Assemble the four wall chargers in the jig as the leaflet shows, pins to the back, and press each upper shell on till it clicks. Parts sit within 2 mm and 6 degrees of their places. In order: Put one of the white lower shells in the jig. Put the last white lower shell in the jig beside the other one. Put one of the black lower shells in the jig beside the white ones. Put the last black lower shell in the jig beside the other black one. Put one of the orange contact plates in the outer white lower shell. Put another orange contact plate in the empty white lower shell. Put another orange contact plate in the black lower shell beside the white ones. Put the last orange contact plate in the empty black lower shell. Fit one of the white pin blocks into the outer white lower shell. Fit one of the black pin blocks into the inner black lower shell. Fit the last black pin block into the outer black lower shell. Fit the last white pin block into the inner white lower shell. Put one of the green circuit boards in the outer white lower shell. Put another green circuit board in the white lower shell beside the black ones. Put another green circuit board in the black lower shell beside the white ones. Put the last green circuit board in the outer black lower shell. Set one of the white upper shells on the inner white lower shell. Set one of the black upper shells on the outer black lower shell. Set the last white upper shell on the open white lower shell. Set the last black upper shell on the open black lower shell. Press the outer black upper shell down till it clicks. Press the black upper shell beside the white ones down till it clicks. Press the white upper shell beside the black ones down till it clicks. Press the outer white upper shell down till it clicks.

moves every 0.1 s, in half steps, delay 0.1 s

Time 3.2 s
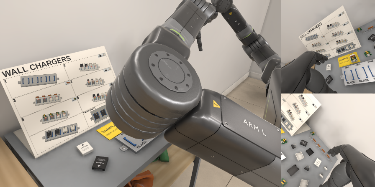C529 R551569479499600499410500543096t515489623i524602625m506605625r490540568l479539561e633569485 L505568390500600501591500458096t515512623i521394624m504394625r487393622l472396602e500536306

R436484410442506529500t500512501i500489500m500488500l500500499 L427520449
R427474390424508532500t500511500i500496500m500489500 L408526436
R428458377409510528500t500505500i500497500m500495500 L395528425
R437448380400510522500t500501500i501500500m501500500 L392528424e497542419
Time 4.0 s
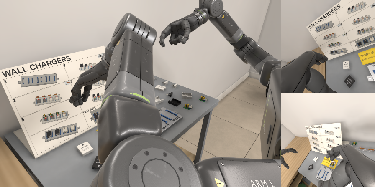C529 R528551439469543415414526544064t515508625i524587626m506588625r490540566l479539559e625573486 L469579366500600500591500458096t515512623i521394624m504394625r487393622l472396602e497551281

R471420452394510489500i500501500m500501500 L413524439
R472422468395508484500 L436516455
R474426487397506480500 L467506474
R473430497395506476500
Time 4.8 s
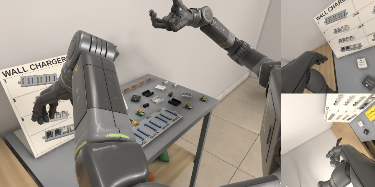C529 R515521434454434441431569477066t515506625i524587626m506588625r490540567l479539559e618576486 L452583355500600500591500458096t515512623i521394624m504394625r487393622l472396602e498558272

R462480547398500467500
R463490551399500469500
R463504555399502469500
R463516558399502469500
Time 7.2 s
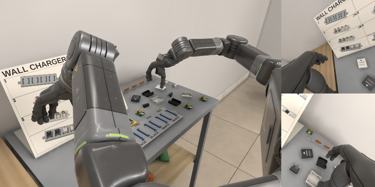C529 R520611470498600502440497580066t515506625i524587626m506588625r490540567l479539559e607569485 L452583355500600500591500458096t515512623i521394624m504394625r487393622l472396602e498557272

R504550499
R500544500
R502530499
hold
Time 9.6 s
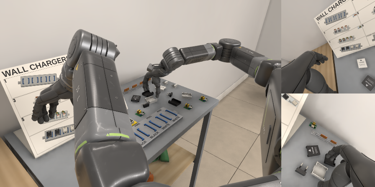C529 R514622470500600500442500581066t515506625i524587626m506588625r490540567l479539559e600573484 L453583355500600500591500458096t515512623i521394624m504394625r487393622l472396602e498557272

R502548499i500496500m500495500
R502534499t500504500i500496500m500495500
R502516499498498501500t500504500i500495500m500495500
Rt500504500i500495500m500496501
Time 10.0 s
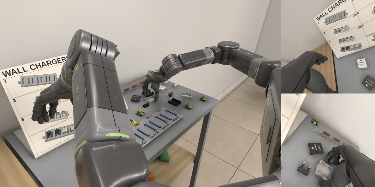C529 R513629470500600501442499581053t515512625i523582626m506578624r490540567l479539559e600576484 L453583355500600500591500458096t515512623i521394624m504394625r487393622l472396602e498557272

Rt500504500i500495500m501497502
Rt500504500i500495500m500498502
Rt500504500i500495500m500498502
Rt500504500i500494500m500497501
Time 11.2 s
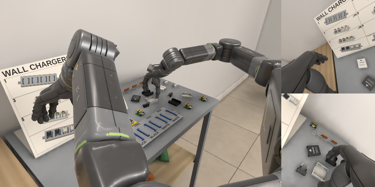C529 R514621470500600499441500581067t515506625i524588626m506589626r490540567l479539559e601572484 L453583355500600500591500458096t515512623i521394624m504394625r487393622l472396602e498557272

hold
R500494500
hold
hold
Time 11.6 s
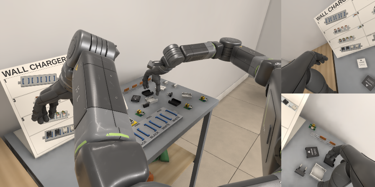C529 R514619470500600499441500581067t515506625i524588626m506588625r490540567l479539559e601572484 L453583355500600500591500458096t515512623i521394624m504394625r487393622l472396602e498557272

R503510498500504500500
R505520497
R505518497502504499500
hold
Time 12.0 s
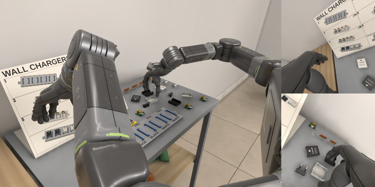C529 R514622470500600499443501582067t515506625i524588626m506588625r490540567l479539559e601572484 L453583355500600500591500458096t515512623i521394624m504394625r487393622l472396602e498557272

hold
R502522499t500502500i500498500m500497500
R500542497t500504500i500496500m500495500
R502548499t500504500m500495500
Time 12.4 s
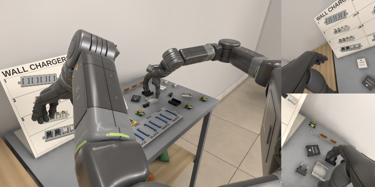C529 R514624470500600500443500582065t515506625i524587626m506587625r490540567l479539559e600573484 L453583355500600500591500458096t515512623i521394624m504394625r487393622l472396602e498557272

R502532499t500504500i500496500m500495500
R502516499t500504500i500496500m500495500
R502504499t500504500i500496500m500495500
Rt500504500i500496500m500495500
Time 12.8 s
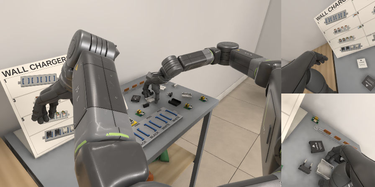C529 R514631470500600500443500582053t515512625i524581626m506579626r490540567l479539559e600577484 L453583355500600500591500458096t515512623i521394624m504394625r487393622l472396602e498557272

Rt500504500i500495500m500495500
R502498499t500504500i500495500m500495500
Rt500504500i500494500m500495500
Rt500504500i500494500m500495500
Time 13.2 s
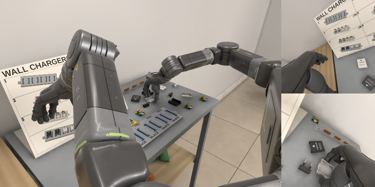C529 R514631470500600500443500582043t515516625i524576626m506574626r490540567l479539559e600577484 L453583355500600500591500458096t515512623i521394624m504394625r487393622l472396602e498557272

Rt500504500i500494500m500495500
Rt500505500i500494500m500494500
Rt500501500i500498500m500499500
Rt500506499i500498499m500498499r500500499
Rt500511498i500496499m500496498r500500497l500500498
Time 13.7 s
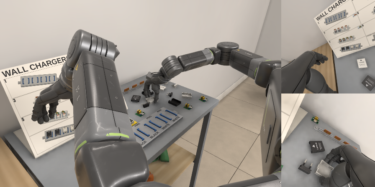C529 R514631470500600500443500582037t515517625i524570626m506570626r490540567l479539559e600577484 L453583355500600500591500458096t515512623i521394624m504394625r487393622l472396602e498557272

Rt501514498i499494499m500494498l500500497
Rt501512498i499494499m500494498r500500497
R502494499t501513498i499493499m500493498r500500497l501500497
R502480499i499493498r500500497
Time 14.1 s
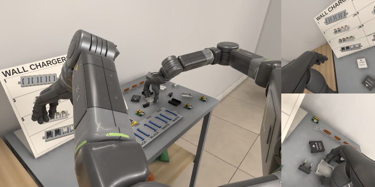C529 R514631470500600500443500582035t515519625i524570626m506570626r490540563l479539557e600577484 L453583355500600500591500458096t515512623i521394624m504394625r487393622l472396602e498557272

R502462496500494500500r500500497l501501498
R503442483501474502500r500500497l500500498e518474504
R505432465502450503500e532470507
R508442443502430503500r500501497l500500498
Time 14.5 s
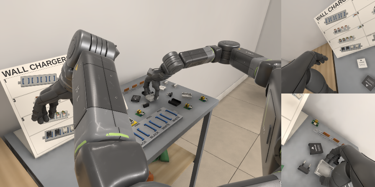C529 R514623468500600501435499576035t515519625i523569625m506569626r491540560l479540554e603572484 L453583355500600500591500458096t515512623i521394624m504394625r487393622l472396602e498557272

R510462427501418504500
R510482421501414504500
R509492423501412504500r499501499l500501499
R510498424499412506500e527502503
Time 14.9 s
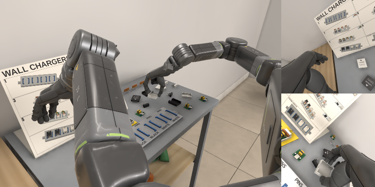C529 R515617456497600501408497539035t515519625i523569625m506569626r491541557l479540552e609572485 L453583355500600500591500458096t515512623i521394624m504394625r487393622l472396602e498557272

R509498423499410506500
R512498423496410505500r500501499l500501499
R509500420496410505500
R508502418496416505500
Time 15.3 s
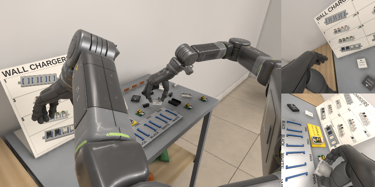C529 R517616441494600499402494480035t515519625i523569625m506569626r490542557l479541551e612572486 L453583355500600500591500458096t515512623i521394624m504394625r487393622l472396602e498557272

R507506417498420504500
R508512428497436502500
R506518447497456502500
R505512469498476501500
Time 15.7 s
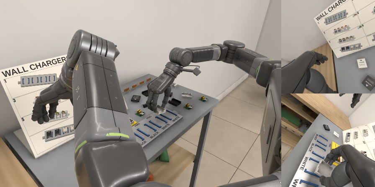C529 R518618426494600494425491434035t515519625i523569625m506569626r490542556l478542551e605575485 L453583355500600500591500458096t515512623i521394624m504394625r487393622l472396602e498557272

hold
hold
hold
hold
R502502499e500494500
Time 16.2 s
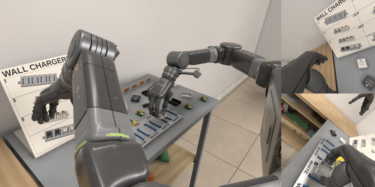C529 R519619422494600493433491426035t515519625i523569625m506569626r490542556l478542551e603577484 L453583355500600500591500458096t515512623i521394624m504394625r487393622l472396602e498557272

R500516497501498502500
R499530496501496502500
R499534496501496502500
R499524496
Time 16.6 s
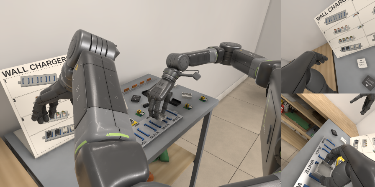C529 R518622422494600493434491426035t515519625i523569625m506569626r490542556l478542551e602577484 L453583355500600500591500458096t515512623i521394624m504394625r487393622l472396602e498557272

R500512497
R502504499
R503500500
R504500502502500499500
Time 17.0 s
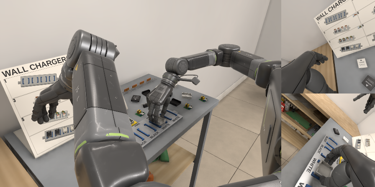C529 R518626422493600493434491425035t515519625i523569625m506569626r490542556l478542551e602579484 L453583355500600500591500458096t515512623i521394624m504394625r487393622l472396602e498557272

R503500500507500495500
R500502497510500490500
R498502494510500490500
R499500496508500494500
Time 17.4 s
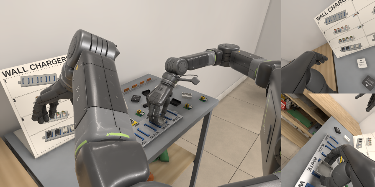C529 R518627422496600497434495425035t515519625i523569625m506569626r490542556l478542551e600578484 L453583355500600500591500458096t515512623i521394624m504394625r487393622l472396602e498557272

hold
R502498499
hold
hold
Rt501507499i500497500m500497499
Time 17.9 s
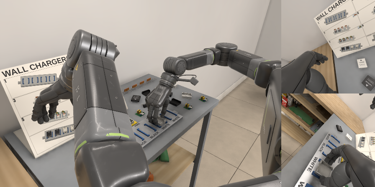C529 R518627421499600500434500425035t515519625i523569625m506569626r490542556l478542551e598577483 L453583355500600500591500458096t515512623i521394624m504394625r487393622l472396602e498557272

R502500499t500501500i500500501m500499500
Rt500499500i500501500m500501500
Rt500498500i500501499m500502500
Rt500498500i500502499m500502500
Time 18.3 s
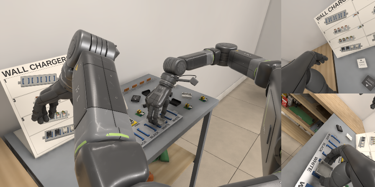C529 R518627421499600500434500425039t515517625i524571626m507571626r490542556l478542551e598577483 L453583355500600500591500458096t515512623i521394624m504394625r487393622l472396602e498557272

R503496500t500498500i500503500m500503500
R503482500t500493500i500509501m500510500r500500503l500499503
R505464507t500489499i500514500m500515499r500499504
R523450533500494500500t500491500i500513500m500513500r500498508l501498506
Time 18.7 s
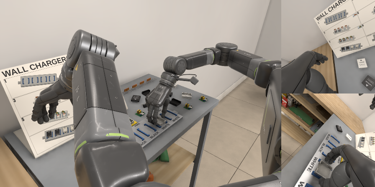C529 R518624422499600500434500425055t515510625i524580626m507580626r490542558l478541553e598576483 L453583355500600500591500458096t515512623i521394624m504394625r487393622l472396602e498557272

R547448567500486500500l500499504
R571464600500478500500t500499500m500503500l500500503e593492517
R582482616499472498500r500500502l500500502e597498512
R586496621499468498500r500500502l501499502e589502505
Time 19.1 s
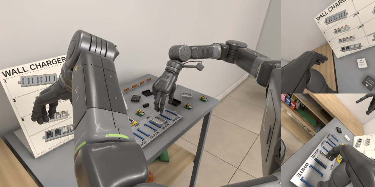C529 R530618438499600500444499417067t515506624i524587626m507588625r490540565l478540557e614575486 L453583355500600500591500458096t515512623i521394624m504394625r487393622l472396602e498557272

R584498622499466498500l501499502
R584500619502466499500
R584500619500466497500
R586502621500468497500
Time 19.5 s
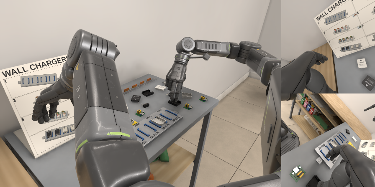C529 R544617459499600500461499408067t515506624i524588626m507588625r490540566l479539559e625576486 L453583355500600500591500458096t515512623i521394624m504394625r487393622l472396602e499557272

R581506617500472497500
R568518596502478499500
R549528569502484499500
R527522535
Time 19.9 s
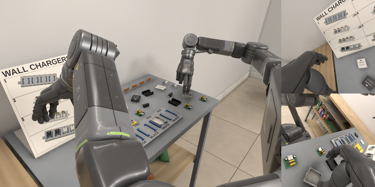C529 R559621481499600499479499402067t515506624i524588626m507588625r490540566l479539559e634576485 L453583355500600500591500458096t515512623i521394624m504394625r487393622l472396602e498557272

R511510512
R503500500
hold
hold
R500520497t500505500i500496500m500495500
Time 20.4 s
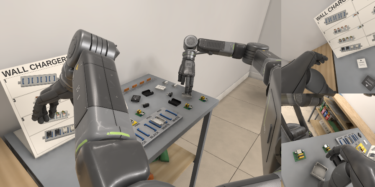C529 R560622483500600500480500402067t515506624i524588626m507588625r490540566l479539559e634577485 L453583355500600500591500458096t515512623i521394624m504394625r487393622l472396602e498557272

R500542497
R503548498t500505500i500496500m500495500
R502532499t500505500i500496500m500495500
R502514499i500496500m500495500
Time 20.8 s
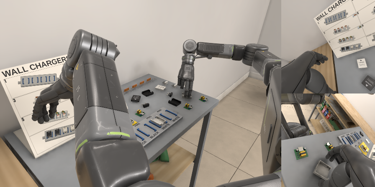C529 R560629483500600500480500402057t515511624i524583626m507583625r490540566l479539559e634578485 L453583355500600500591500458096t515512623i521394624m504394625r487393622l472396602e498557272

R500504497t500504500i500495500m500495500
Rt500504500i500495500m500495500
Rt500504500i500495500m500495500
Rt499504500i500494500m500495500
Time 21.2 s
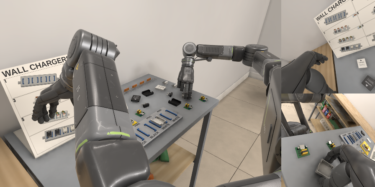C529 R560631483500600500480500402047t516515624i524578626m507577625r490540566l479539559e634578485 L453583355500600500591500458096t515512623i521394624m504394625r487393622l472396602e498557272

Rt499504500i500494500m500495500
Rt500504500i500494500m500495500
Rt500501500i500494500m500495500
Rt500502499i500498499m500499499
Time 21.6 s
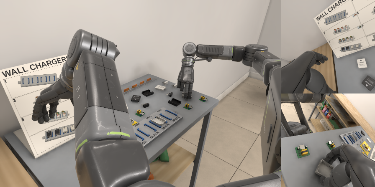C529 R560631482500600500480500402038t515519625i524572626m507572626r490540566l479539559e634578485 L453583355500600500591500458096t515512623i521394624m504394625r487393622l472396602e498557272

Rt501507499i500498499m500498499r500500498l500500499
Rt501513498i500497499m500497499r500500497l500500497
Rt501513498i499495499m500495499l501500497
Ri499493499m499494498r500500497
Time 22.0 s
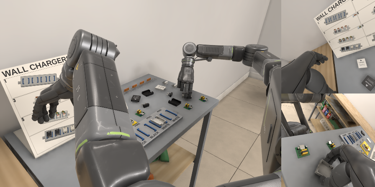C529 R560631483500600500480500402036t515519624i524571625m507571625r490540565l479539558e634578485 L453583355500600500591500458096t515512623i521394624m504394625r487393622l472396602e498557272

Rr500500497l501501497
R502492499
R502478499t501512498r500500497l500500498
R496458491500502500500r500500497l500500498
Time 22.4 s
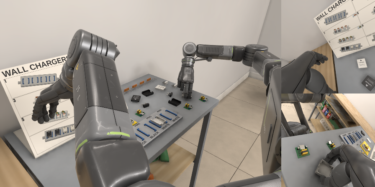C529 R560630483500600500480500402035t515520624i524570626m506571625r490540561l479540554e634578485 L453583355500600500591500458096t515512623i521394624m504394625r487393622l472396602e498557272

R482434468500510500500e497480502
R466424441497520500500e494482502
R446442411496532501500r500501498l500501499e494488502
R431470389492538503500
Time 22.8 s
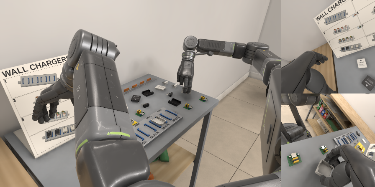C529 R557620478500600499474499404035t515520624i524570626m506570625r491540558l479540553e634576485 L453583355500600500591500458096t515512623i521394624m504394625r487393622l472396602e498557272

R427490380492542503500
R426498378492544503500t500512498r499501499l500501499
R428500377493542505500
R429504383495536506500
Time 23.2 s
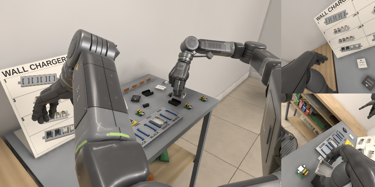C529 R543617456499600495449495414035t515520624i524570626m506570625r490541557l479541552e630576485 L453583355500600500591500458096t515512623i521394624m504394625r487393622l472396602e498557272

R442512404495528506500r500502499l500501500e450500501
R459520431495518503500
R480514465
R495506486
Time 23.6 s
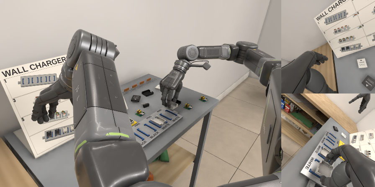C529 R531619436495600493433491426035t514520624i524570626m506571625r490543556l478542551e620576486 L453583355500600500591500458096t515512623i521394624m504394625r487393622l472396602e498557272

R500500497
hold
hold
hold
R502516499501502502500
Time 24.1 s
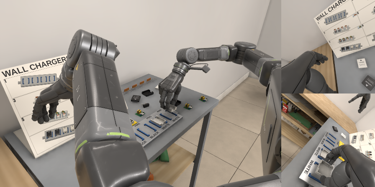C529 R531620435495600492433491426035t514520624i524570626m506571625r490543556l478542551e620576486 L453583355500600500591500458096t515512623i521394624m504394625r487393622l472396602e498557272

R500532497
R502534496500502500500
R499522496
R500510497
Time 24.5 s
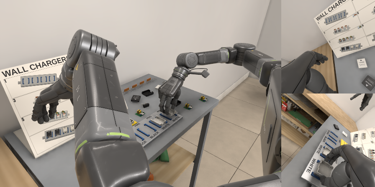C529 R531625435494600492432491427035t514520624i524570626m506571625r490543556l478542551e620578486 L453583355500600500591500458096t515512623i521394624m504394625r487393622l472396602e498557272

R500504497
R503502500
R504500502
R503500500507500495500
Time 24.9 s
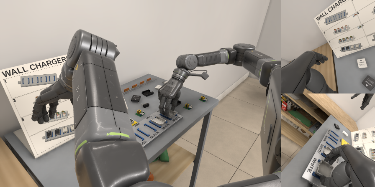C529 R531626435494600493432491427035t514520624i524570626m506571625r490543556l478542551e620578486 L453583355500600500591500458096t515512623i521394624m504394625r487393622l472396602e498557272

R500500497510500490500
R498502494510500490500
R498500497508500494500
hold
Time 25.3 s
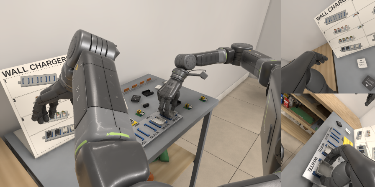C529 R530627435500600498432499427035t514520624i524570626m506571625r490543556l478542551e616578486 L453583355500600500591500458096t515512623i521394624m504394625r487393622l472396602e498557272

R502498499
hold
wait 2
R502500499t501506499i500497499m500497499
Rt501500500i500499500m500499500
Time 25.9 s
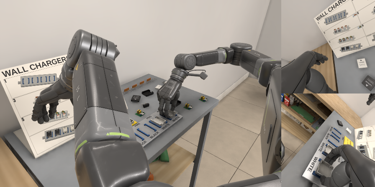C529 R531627435500600499432499427035t514520624i524570626m506571625r490543556l478542551e616578486 L453583355500600500591500458096t515512623i521394624m504394625r487393622l472396602e498557272

R502500499t500499500i500501500m500501500
Rt500499500i500502500m500502500
Rt500498500i500503500m500503500
R502496499t500498500i500503500m500503500
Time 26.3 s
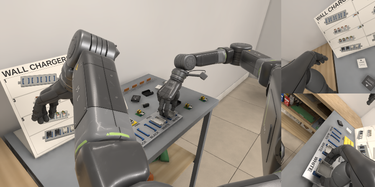C529 R531627435500600499432499427040t515518624i524573626m506573625r490543556l478542551e616578486 L453583355500600500591500458096t515512623i521394624m504394625r487393622l472396602e498557272

R502482499t500492500i500510500m500509500r500499504l501498502
R500464503500504500500t500488500i500514500m500513500l500499503
R490450524500520500500t500491500m500512500r500498507l501498505
R481450550501540502500l500499503
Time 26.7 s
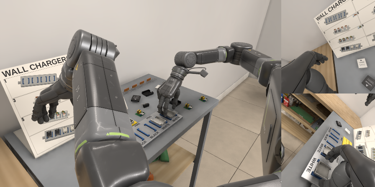C529 R530622436500600499429499430063t514507624i524586626m506585625r490542560l478541554e617576486 L453583355500600500591500458096t515512623i521394624m504394625r487393622l472396602e498557272

R473464573504558502500r500501503e523478501
R469480581505570504500r500500502l500500502
R466492583507576503500r500500502
R468496576506578501500
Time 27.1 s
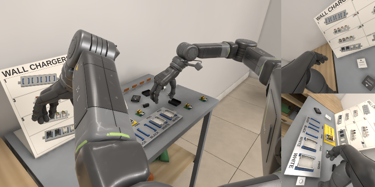C529 R525618450499600502408499461066t514506624i524587626m506588625r490541564l478540557e620573486 L453583355500600500591500458096t515512623i521394624m504394625r487393622l472396602e498557272

R468498576507580500500r500499501l500500502
R468498576507580500500r500499501
R467498578507580500500
R468498579507578500500l501499501e450488496
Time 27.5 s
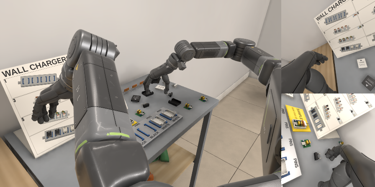C529 R518618467501600506402500519066t514506624i524587626m506588625r490540566l478540559e616573486 L453583355500600500591500458096t515512623i521394624m504394625r487393622l472396602e498557272

R466502583508576497500
R466506580508570497500
R471518567506556498500
R479526549504540499500
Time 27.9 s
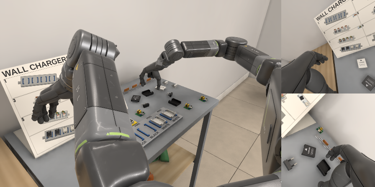C529 R512618481506600507419500558066t514506624i524587626m506588625r490540566l479539560e608571485 L453583355500600500591500458096t515512623i521394624m504394625r487393622l472396602e498557272

R491522526502520499500
R499510508
hold
hold
